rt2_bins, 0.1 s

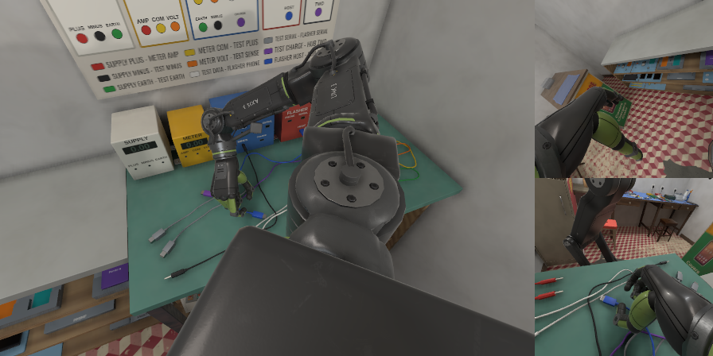R 240 -385 38, -44 -5 -90, -12 99 0, 14, tips 17 26 106, 18 67 108, 6 44 74, -10 41 66, -22 39 60. L 332 326 259, 0 0 -100, -100 0 0, 96, tips 15 12 123, 21 -106 124, 4 -106 125, -13 -107 122, -28 -104 102. Base. Head -67 50. Camera 52 -72 575, 26 -60 -76, -92 -39 0

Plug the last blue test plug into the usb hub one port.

0 128 128 128 128 128 128 217 128 128 128 128 128 128 128 128 128 128 128 128 128 128 128 128 128 128 128 128 128 0 128 128 128 128 128 128 128 128 128 128 128 128 128 128 128 128 128 128 128 128
